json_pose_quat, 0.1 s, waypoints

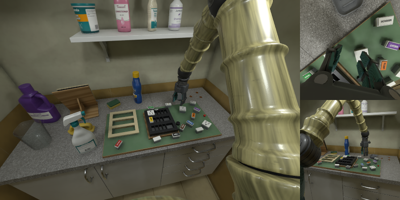R 764 -421 99, -1 2 -100, -84 -54 0, 54. Base. Head -15 38. Camera 134 -24 658, 76 -21 -61, -27 -96 0
{"arm": {"position": [0.764, -0.421, 0.099], "rotation": [0.007, -0.877, 0.481, 0.008], "gripper": 0.054}, "base": [0.000, 0.000, 0.000], "head": [-0.269, 0.659]}

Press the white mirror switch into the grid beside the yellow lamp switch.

{"arm": {"position": [0.781, -0.532, 0.095], "rotation": [0.004, -0.941, 0.338, 0.008]}, "head": [-0.265, 0.661]}
